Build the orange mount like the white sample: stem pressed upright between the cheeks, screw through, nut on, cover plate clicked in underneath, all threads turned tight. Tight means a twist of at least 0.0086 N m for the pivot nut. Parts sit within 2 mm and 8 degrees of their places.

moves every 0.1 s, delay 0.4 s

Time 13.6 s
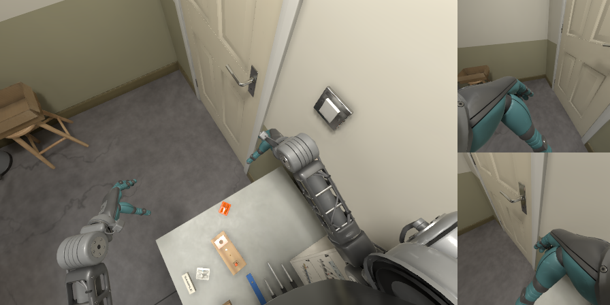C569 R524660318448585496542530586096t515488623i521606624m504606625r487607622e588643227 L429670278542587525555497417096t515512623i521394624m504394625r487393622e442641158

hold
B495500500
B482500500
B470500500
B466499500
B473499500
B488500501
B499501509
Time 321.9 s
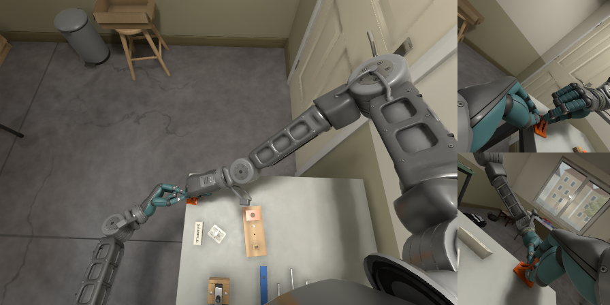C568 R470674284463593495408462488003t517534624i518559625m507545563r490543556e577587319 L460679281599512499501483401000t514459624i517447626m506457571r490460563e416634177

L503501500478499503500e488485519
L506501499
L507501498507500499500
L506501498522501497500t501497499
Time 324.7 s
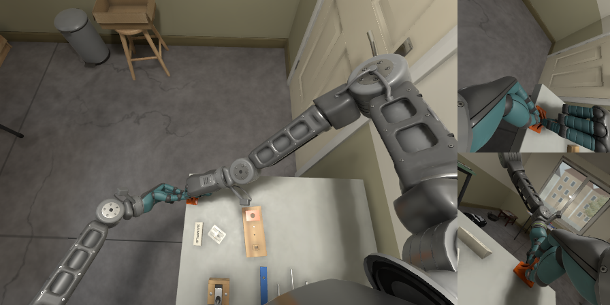C568 R470674284463593495408462488002t518534623i518559625m507545563r490543556e577587319 L460679282598516490505424435000t513460624i517449625m506457572r490460563e397617188

L504500498535500495500i501504499
L504500499538500495500t502497500
L503501499540499495500
L502501499541499495500
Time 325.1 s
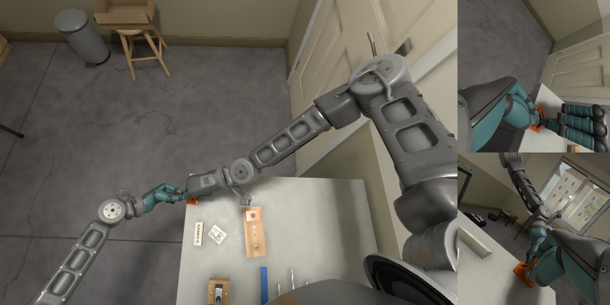C568 R470674284463593495408462488002t518534623i518559625m507545563r490543556e577587319 L461679281598516492505434425000t513458623i517450625m506457571r490460563e398619186

L502501498541499495500i500505498
Rt501515495i503477489 L502501498542499495500i500502499
L502501498543499495500t502497500
L501501499537499496500t502496500i500504499
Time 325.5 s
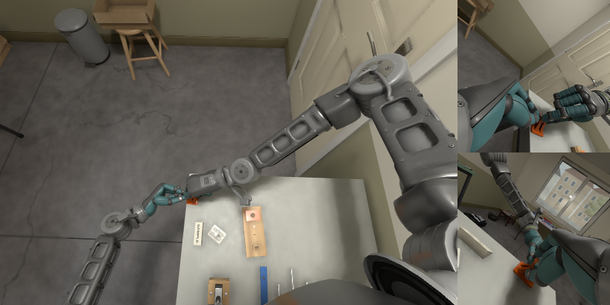C568 R470674284463593495408462488002t518534623i518559625m507545563r490543556e577587319 L462679281599512499501483402000t513457624i518450625m506457571r490460563e411631177

L498501500521499497500t501498500i499499500
L497502499499499499500t501498500m500500501r500500502e496499500
L496502499474499503500t502496499i501504499
L497501498457500504500r500500501
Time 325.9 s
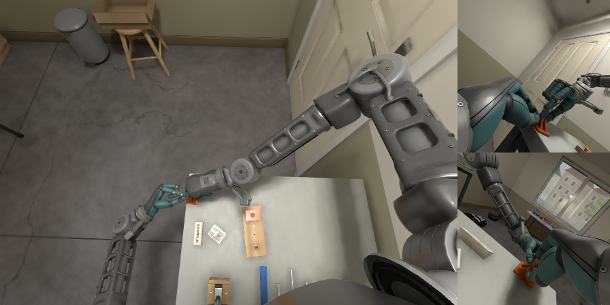C568 R470674284463593495408463488002t517534623i516558625m507545563r490543556e577586319 L462678281600505504502541409000t514458624i518450625m506457571r490460563e428641184

L498500499453500505500i501506498m500500499r500500499
L499499501454499505500t502497499
L500499502456499505500m500499500e451466502
Rt500515496 L501500501457500504500t502496499
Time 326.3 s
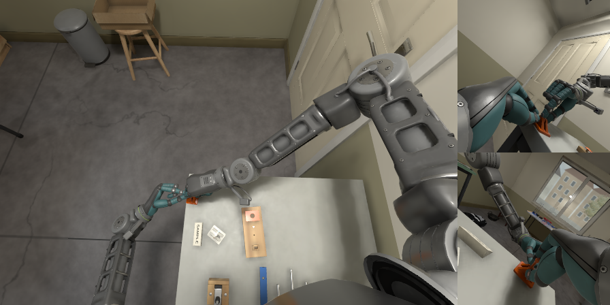C568 R470674284463593495408462488002t517534623i516558625m507545563r490543556e577587319 L461679281600507503501527404000t513457624i517447626m506457571r490460564e427640184

L500500500458500504500m500500499
L501500500463499504500m500500499
L501501500470499503500r500500499
L504501499483500502500i500504499
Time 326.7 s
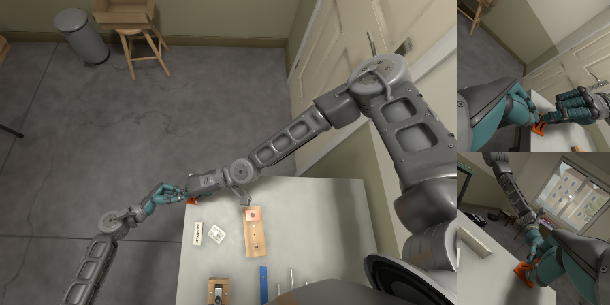C568 R470674284463593495408462488002t517534623i516558625m507545563r490543556e577587319 L460679281599514496502462407000t513458625i517448626m506456571r490460563e408629178

L507501499497500501500t502496498i500503499
L506501498513500498500t502496498
L505501498526500496500i501504499
L504500499534500496500
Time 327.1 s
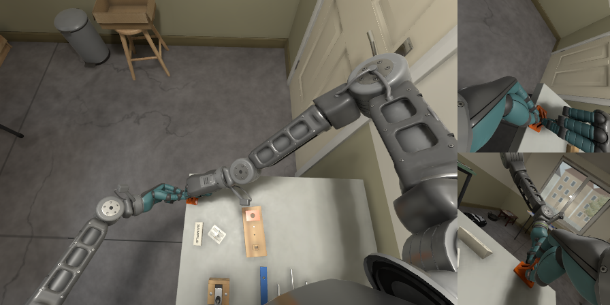C568 R470674284463593495408463488002t517534624i516559625m507545563r490543556e577586319 L460679282598516490505424436000t513459625i517449625m506456570r490460563e397618188

L504500499537500496500
L504501499539499495500t501495499
L503501499537499495500i500504498
L504502498523499497500t501494499
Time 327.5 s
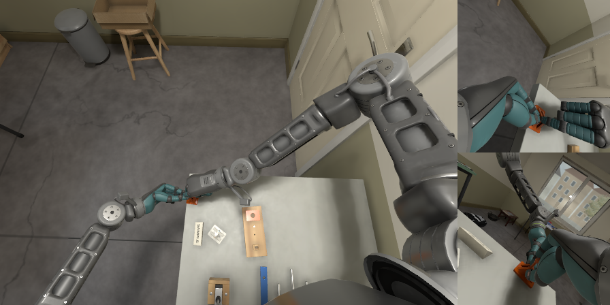C568 R470673284463593495408463488003t517534624i516558625m507545563r490543556e577586319 L461679281599516493503440420000t514460624i517450625m506456570r490460562e399620185

L503501499509499499500i500506498
hold
hold
L502501499517499498500e517510504
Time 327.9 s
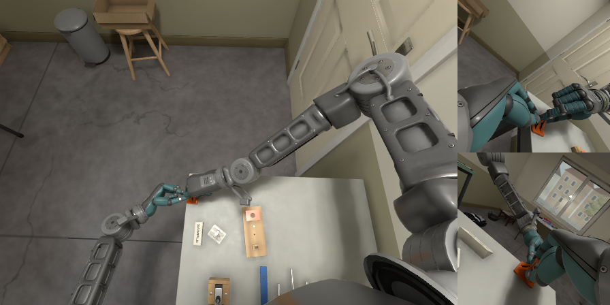C568 R470673284463593495408463488003t516534624i516558625m507545563r490543556e577586319 L462679281599512500501487401000t514460625i517450625m506456570r490460562e413632177

L502501499535500496500
L502502499542499495500t501495499i500502500m500500501r500500501
L502502499541499495500
L500501499527499497500m500500502
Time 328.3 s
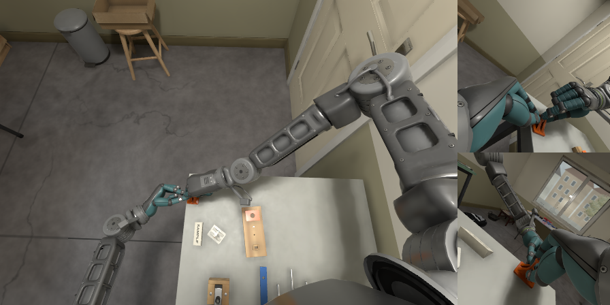C568 R470673284463593495408463488003t515534624i516558625m507545563r490543556e577586319 L462678281599512500501493400000t514460625i517450625m506456570r490460562e416634176

L497500500509499499500t500497499i500501500r500500502
L496501499483499501500t500495498i501506498r500500501
L496501500462500503500t500495498i500503499e470489464
L497500499454500505500e457480466
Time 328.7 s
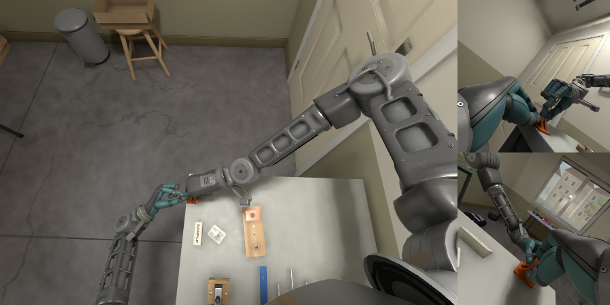C568 R470674285463593495408463488003t515533624i516558625m507545563r490543556e577586319 L462679281600503505502549413000t515459625i517449625m506456571r490460563e431641189

L498499500454499505500i501504499m500500499r500500499
L500499501455499505500t501494499
L501499501456500504500t501495499m500500499
L500500501457500504500
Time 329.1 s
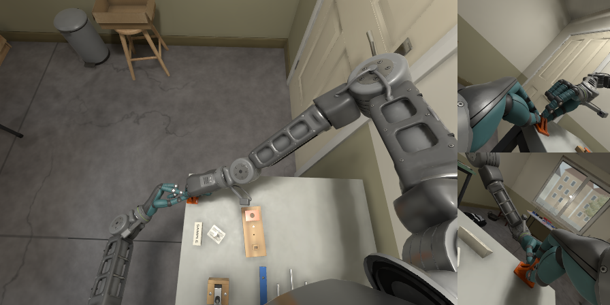C568 R470674284463593495408463488003t515534624i516558625m507545563r490543556e576586319 L460679281600508502501517401000t514459625i517448626m506456572r490460564e425639182

L500501500461499504500i500503499
L501501500467499504500e479475526
L503501499478500503500t500496498m500500501
Rt503516494i504478490 L506501499t501497499i500501500r500500501
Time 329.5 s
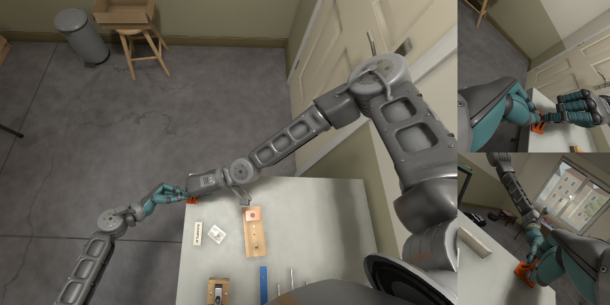C568 R470674284463593495408462488003t514534624i516558625m507545563r490543556e577587319 L460679281599514494502453412000t514459625i517448626m506456571r490460563e406627179

L507501498507500499500t501497499i500499500m500500502
L506500498522500497500t501496499i500499500r500500502
L505500498531500496500t502494498i501501499m500501500r500500501
L504500499536500495500m500500498r500500499
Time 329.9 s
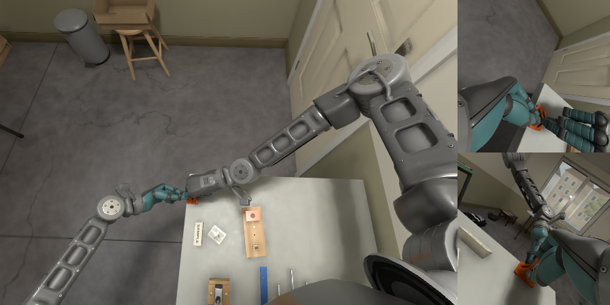C568 R470674284463593495408463488003t515534624i516558625m507545563r490543556e577587319 L461679281598516489506423437000t514460625i517450625m506456572r490460563e396617189

L503500499539500495500
L503500499540499495500r500500498
Rt503516495 L502500499541499495500i500503500m500500499
L502501499542499495500
